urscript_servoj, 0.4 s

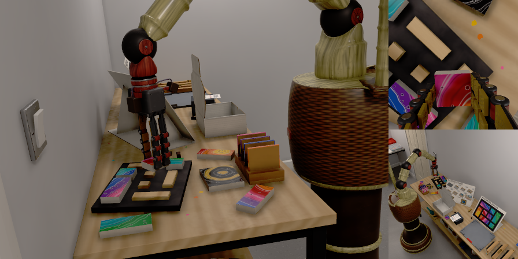R joints -32 40 21 72 0 47 -11, 616 371 966, -1 -1 -100, -68 73 0, 49. Torso joints 324. Base. Camera 451 1271 1307, 6 -95 -29, -100 -4 -8
servoj([-0.5634, 0.6977, 0.3638, 1.2592, 0.0010, 0.8271, -0.1892])
rq_move(160)
set_torso([0.324])
set_base([0.000, 0.000, 0.0000])

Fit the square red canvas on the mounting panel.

servoj([-0.5024, 0.7436, 0.3687, 1.2254, -0.0045, 0.8037, -0.7533])
rq_move(179)
set_base([0.000, 0.000, 0.0001])
